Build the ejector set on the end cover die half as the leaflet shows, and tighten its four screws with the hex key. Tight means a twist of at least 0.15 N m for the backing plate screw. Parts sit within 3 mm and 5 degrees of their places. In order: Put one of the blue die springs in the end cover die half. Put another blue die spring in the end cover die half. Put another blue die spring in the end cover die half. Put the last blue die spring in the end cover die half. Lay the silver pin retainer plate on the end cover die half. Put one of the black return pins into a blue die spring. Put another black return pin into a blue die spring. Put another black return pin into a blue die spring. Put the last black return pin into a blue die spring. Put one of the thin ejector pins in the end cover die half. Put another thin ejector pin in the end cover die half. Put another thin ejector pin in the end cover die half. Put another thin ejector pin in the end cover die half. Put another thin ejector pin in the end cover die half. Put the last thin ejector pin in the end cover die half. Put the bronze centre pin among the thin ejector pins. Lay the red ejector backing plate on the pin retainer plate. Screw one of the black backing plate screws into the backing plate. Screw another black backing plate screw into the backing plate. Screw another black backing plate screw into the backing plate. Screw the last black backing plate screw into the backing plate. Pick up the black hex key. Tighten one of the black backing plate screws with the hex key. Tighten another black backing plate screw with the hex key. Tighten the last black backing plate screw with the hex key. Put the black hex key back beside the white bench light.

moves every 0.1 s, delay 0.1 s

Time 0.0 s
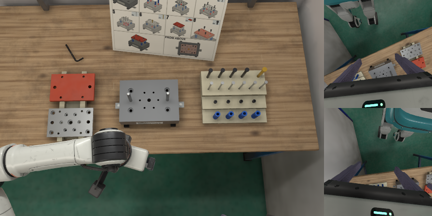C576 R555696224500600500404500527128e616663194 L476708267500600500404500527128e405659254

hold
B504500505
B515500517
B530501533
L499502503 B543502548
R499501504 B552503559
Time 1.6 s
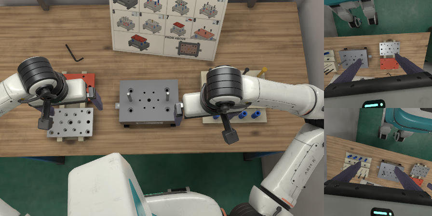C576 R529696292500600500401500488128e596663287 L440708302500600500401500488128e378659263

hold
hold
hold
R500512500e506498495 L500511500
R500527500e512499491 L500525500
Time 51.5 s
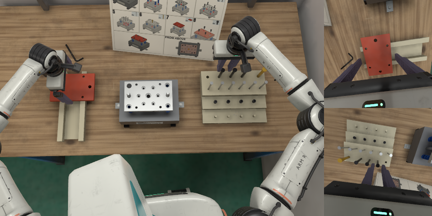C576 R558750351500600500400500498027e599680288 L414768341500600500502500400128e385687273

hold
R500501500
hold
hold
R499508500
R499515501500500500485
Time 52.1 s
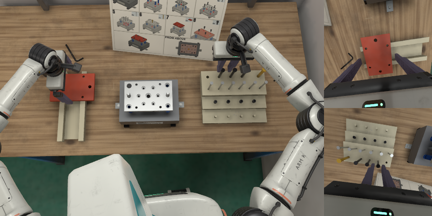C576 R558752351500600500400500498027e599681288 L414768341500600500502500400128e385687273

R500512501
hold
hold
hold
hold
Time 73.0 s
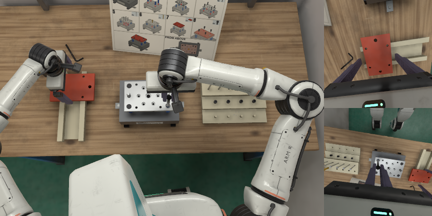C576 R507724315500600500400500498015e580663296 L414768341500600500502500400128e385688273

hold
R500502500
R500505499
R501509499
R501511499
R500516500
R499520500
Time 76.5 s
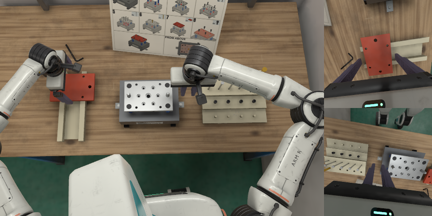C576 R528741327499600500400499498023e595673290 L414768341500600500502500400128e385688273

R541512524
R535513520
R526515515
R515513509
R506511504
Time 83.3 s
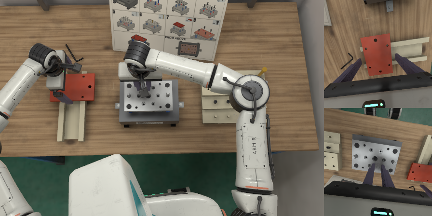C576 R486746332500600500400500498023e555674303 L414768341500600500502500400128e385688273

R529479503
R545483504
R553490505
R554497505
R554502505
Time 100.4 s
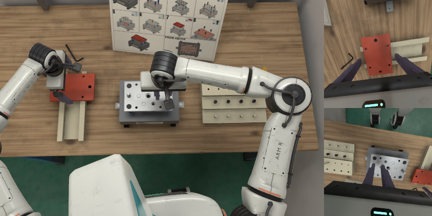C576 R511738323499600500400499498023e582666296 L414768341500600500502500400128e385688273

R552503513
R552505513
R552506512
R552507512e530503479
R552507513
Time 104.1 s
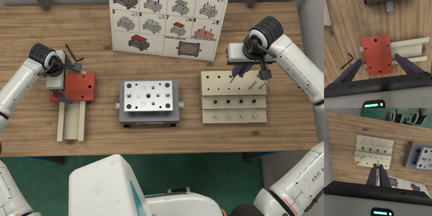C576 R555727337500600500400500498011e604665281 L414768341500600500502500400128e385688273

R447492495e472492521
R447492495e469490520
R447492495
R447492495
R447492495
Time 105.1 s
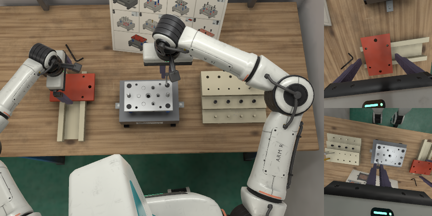C576 R500719333501600500400501498011e565658299 L414768341500600500502500400128e385688273

R483511499
R494510500
R499507500
R500504500
hold
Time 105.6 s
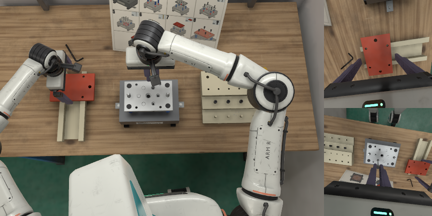C576 R494724332500600500400500498011e561659300 L414768341500600500502500400128e385688273

R501501500
hold
hold
hold
R500503500
R500506500
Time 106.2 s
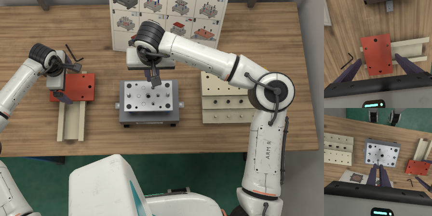C576 R494724332500600500400500498011e562659300 L414768341500600500502500400128e385688273

R500509500
R500511500
R500515500
R500519500
R500522500
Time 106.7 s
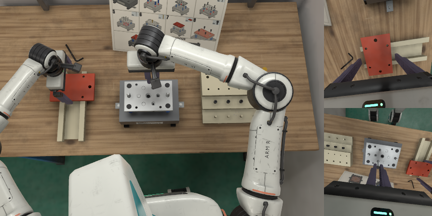C576 R494732332500600500400500498011e562663301 L414768341500600500502500400128e385688273

R500521500
R499517499
R500513500
R500513500
R500515500
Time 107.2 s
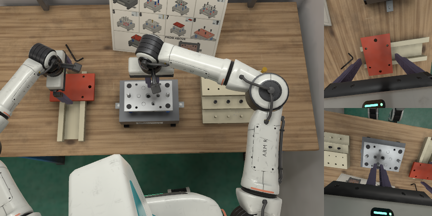C576 R494740332500600500400500498011e562667302 L414768341500600500502500400128e385688273

R500517500
R500517500
R500510500
R500503500
hold
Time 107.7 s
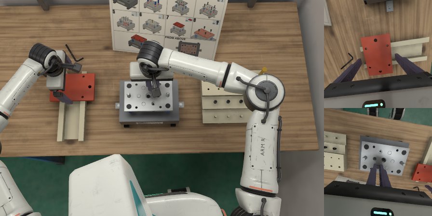C576 R494748332500600500400500498011e562671302 L414768341500600500502500400128e385688273

hold
R500500500500500500508
hold
hold
hold
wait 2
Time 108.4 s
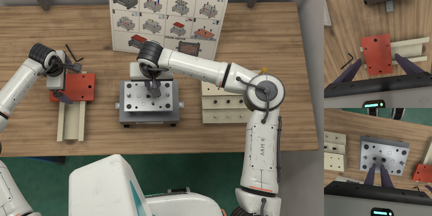C576 R494748332500600500400500498019e562671302 L414768341500600500502500400128e385688273

R500494500
R501482500
R512476501500501500504
R531480503
R546489504500502500500e539491490
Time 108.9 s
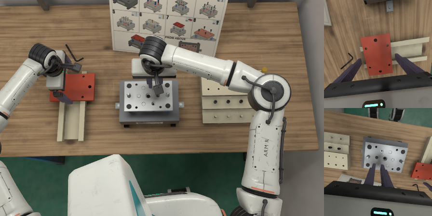C576 R500739332500600500400500499023e568667301 L414768341500600500502500400128e385688273

R553496504
R554501504499502500500
R555504504499503499500
R555506504
R555506504500502499500
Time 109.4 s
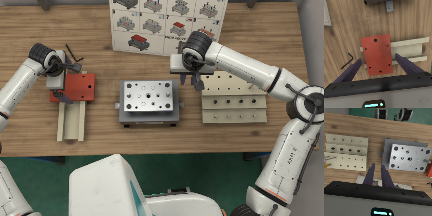C576 R529740335500600500400500503023e591667292 L414768341500600500502500400128e385688273

R555505505500503500500
R554505505500503500500e530502478
R554506505500502499500
R554506505500502499500
R555506504499503499500
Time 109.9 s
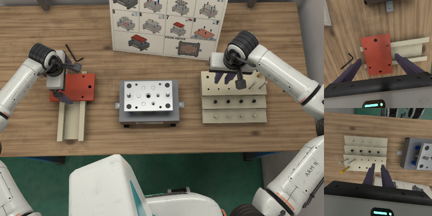C576 R562743337500600500400500508023e608670279 L414768341500600500502500400128e385688273

R555506504
R552507504500502500500
R548508504500503500500
R536510503
R520512502
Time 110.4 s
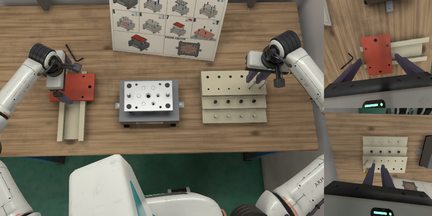C576 R586748339499600499401499512023e616674270 L414768341500600500502500400128e385688273

R507511501501500499500
R502508500
hold
R500501500
hold
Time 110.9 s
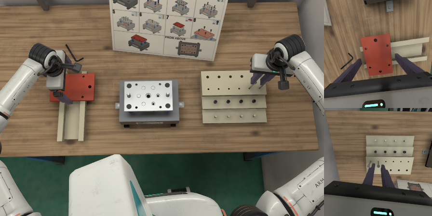C576 R587751339500600500401500512023e616675270 L414768341500600500502500400128e385688273

hold
R499508501
R499515502500500500486e497499504
R499512501e498500503
hold
hold
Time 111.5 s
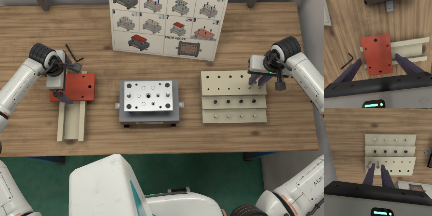C576 R587755339500600500401500512019e615676271 L414768341500600500502500400128e385688273

hold
hold
R500498500
R500488500
R500475500
R500461500
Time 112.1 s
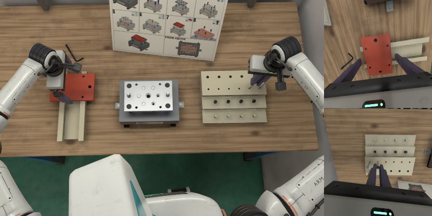C576 R587751339500600500401500512011e616674270 L414768341500600500502500400128e385688273

R498452500
R486454497
R472462493499499500500
R460475490499498499500e490486510
R452485488500498500500e488487512
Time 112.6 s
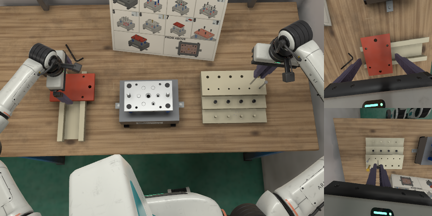C576 R579729337500600500401500511011e613667272 L414768341500600500502500400128e385688273

R449490488500498500500
R448490488499498500500
R447490487499497501500
R447490487500497501500
R448490487500498501500e476487518
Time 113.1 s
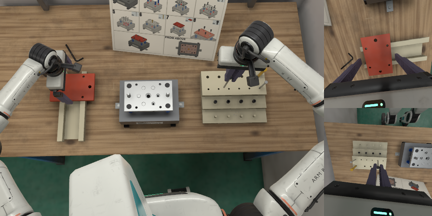C576 R548723330501600500400501506011e604662281 L414768341500600500502500400128e385688273

R448489487500498501500
R449489488500498500500
R448490488500498500500
R448489487500498501500
R448490487500497501500e463488514
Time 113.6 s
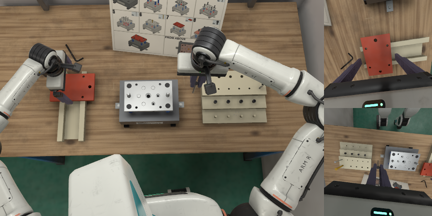C576 R522717324501600500400501503011e586656291 L414768341500600500502500400128e385688273

R448495488500497501500e460490513
R450502488e460495512
R459512490500498501500e467501510
R470518493
R484518496
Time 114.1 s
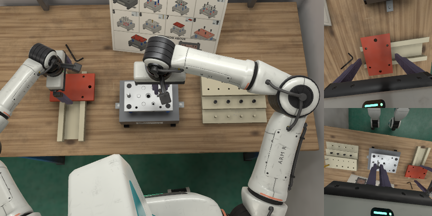C576 R497719318501600500400501498011e567654297 L414768341500600500502500400128e385688273

R494512499
R500507500
R501504500
R500502500
R500501500
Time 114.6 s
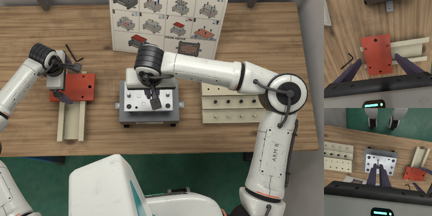C576 R494724317500600500400500498011e567656298 L414768341500600500502500400128e385688273

hold
hold
hold
R500503500
R500506500
R500509500
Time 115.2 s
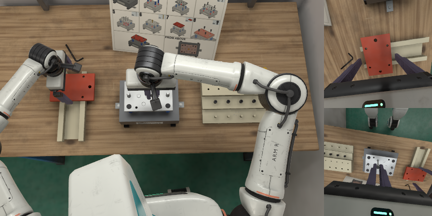C576 R494726317500600500400500498011e567657298 L414768341500600500502500400128e385688273

R501511500
R500515499
R500519500
R500522500
R500522500
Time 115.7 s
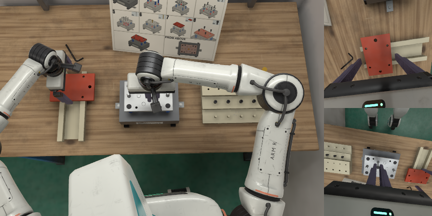C576 R494736317500600500400500498011e567661300 L414768341500600500502500400128e385688273

R500517500
R500513499
R500513500
R500516500
R500518500e498504501
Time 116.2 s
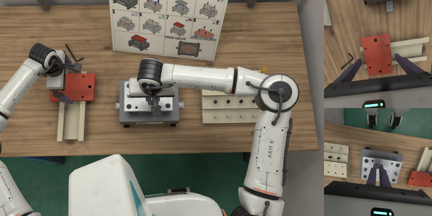C576 R494744317500600500400500498011e567665301 L414768341500600500502500400128e385688273

R500516500e499505501
R500509500e499504501
hold
hold
hold
R500500500500500500508
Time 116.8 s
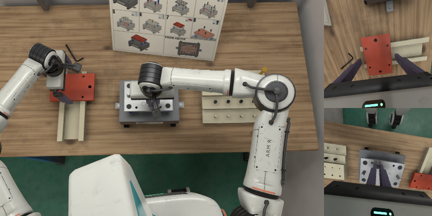C576 R494748317500600500400500498011e566667301 L414768341500600500502500400128e385688273

hold
hold
hold
R500494500
R501482500
R512476502500501500504
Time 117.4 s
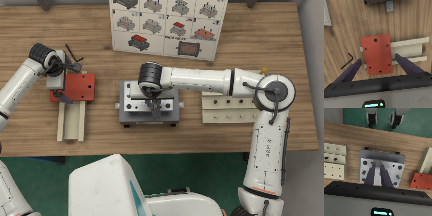C576 R494746317500600500400500498019e567665301 L414768341500600500502500400128e385688273

R530480507500502500500
R544488510499503500500
R551496512499504500500
R554501512500504499500
R554503511500504499500e539502481
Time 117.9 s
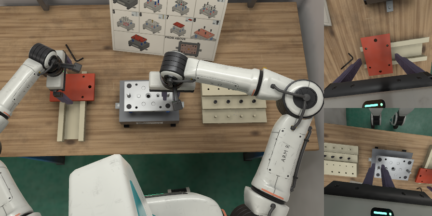C576 R514738322499600500400499503023e587664294 L414768341500600500502500400128e385688273

R554504511500504500500e536501479
R553505512500504500500e535506478
R553505512500505499500e530507479
R554505512500505499500
R554505512500504499500
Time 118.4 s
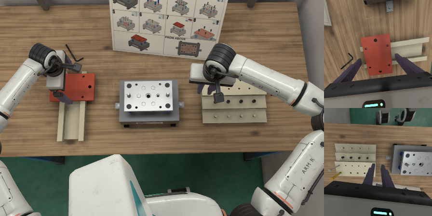C576 R546741328499600500401499512023e605667281 L414768341500600500502500400128e385688273

R554505511500504499500
R553505512500504499500
R553505512500504499500
R553505512500504499500
R553505511500504500500e510502487
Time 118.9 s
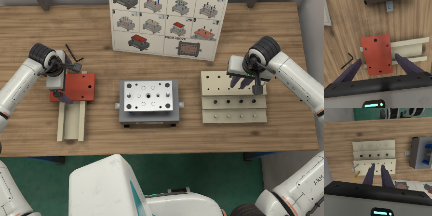C576 R573743334500600500402500519023e615672271 L414768341500600500502500400128e385688273

R551506511500504500500
R547508511500504499500
R535510508500503499500
R519512504
R507511502501501499500
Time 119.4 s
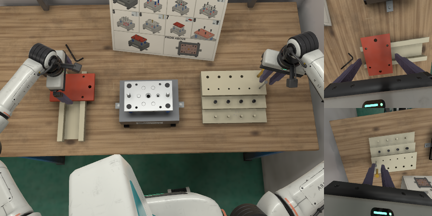C576 R596748339499600499403500525023e618674267 L414768341500600500502500400128e385688273

R502508501
R500504500
hold
hold
hold
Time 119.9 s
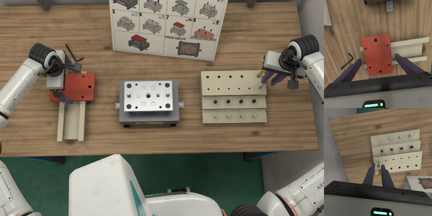C576 R597751339500600500403500526023e618674267 L414768341500600500502500400128e385688273

R499507501
R498514502500500500486
R499512501
hold
hold
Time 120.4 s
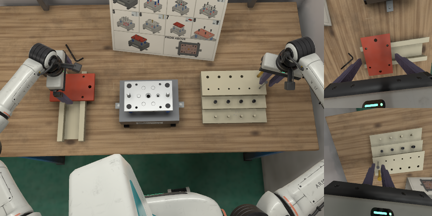C576 R597755339500600500403500526011e617675268 L414768341500600500502500400128e385688273

hold
hold
R500498500
R500488500
R500476500
R499463500
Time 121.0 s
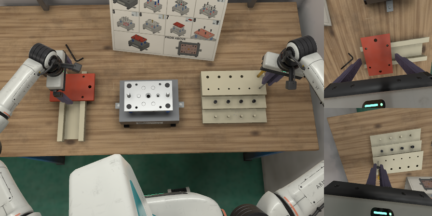C576 R597748339500600500403500526011e617674267 L414768341500600500502500400128e385688273

R498454500
R488454499500499500500
R476462496499498500500e495485504
R463475494499497500500e492486508
R453485493500496500500
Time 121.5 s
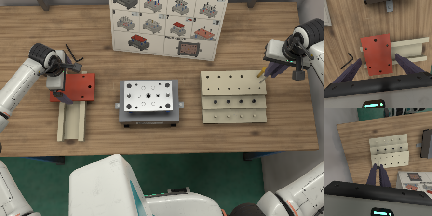C576 R584728338500600500403500522011e616667269 L414768341500600500502500400128e385688273

R449490492500496500500
R449491492499496500500
R449492492499496500500
R449491492500496501500e482489517
R449491492500495501500e480488517
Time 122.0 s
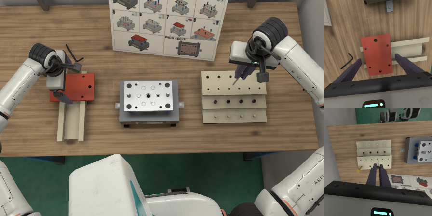C576 R559724334501600500401501516011e608663277 L414768341500600500502500400128e385688273

R449491492500495501500e477489518
R448490492500496501500e474489519
R449490492500496501500
R449491492500496500500
R449491492500496500500
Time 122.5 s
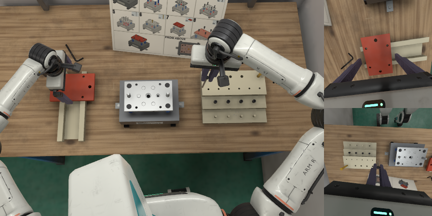C576 R528718329501600500400501507011e593657288 L414768341500600500502500400128e385688273

R449491492500496501500
R449492492500496501500e464490513
R449496492500495501500e459491513
R451500493500496500500e461495511
R464511495500497501500e472503509
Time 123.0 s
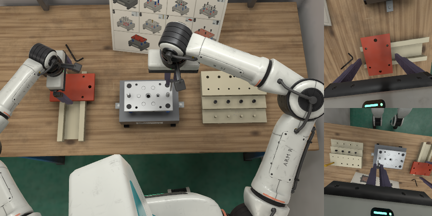C576 R503716326501600500400501499011e572652296 L414768341500600500502500400128e385688273

R480521497e486508506
R493520499
R498512500
R500507500
R500504500
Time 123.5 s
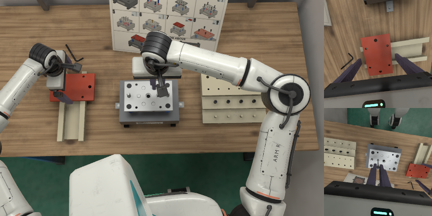C576 R498724325500600500400500498011e568656298 L414768341500600500502500400128e385688273

hold
R501501500
hold
R500500500
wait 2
R500503500
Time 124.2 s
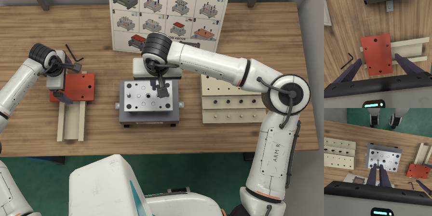C576 R498724325500600500400500498011e568656298 L414768341500600500502500400128e385688273

R501506500
R501509500
R500511500
R500516500
R500520500
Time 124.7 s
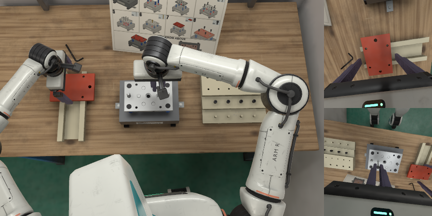C576 R498730325500600500400500498011e569659298 L414768341500600500502500400128e385688273

R500521500
R499520500
R499517500
R500513500
R500513500
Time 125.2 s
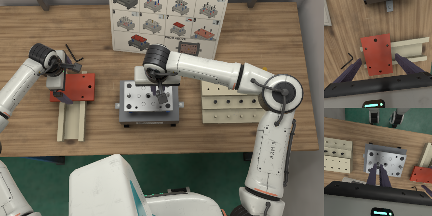C576 R498740325500600500400500498011e568663300 L414768341500600500502500400128e385688273

R500515500
R500517500
R500517500
R500511499
hold
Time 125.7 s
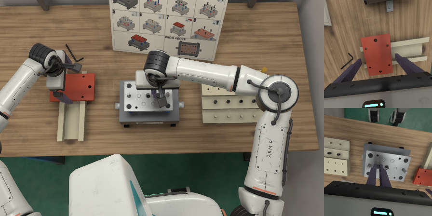C576 R498748325500600500400500498011e568667301 L414768341500600500502500400128e385688273

R500500500
hold
R500500500500500500508
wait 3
R500497500
R500488500
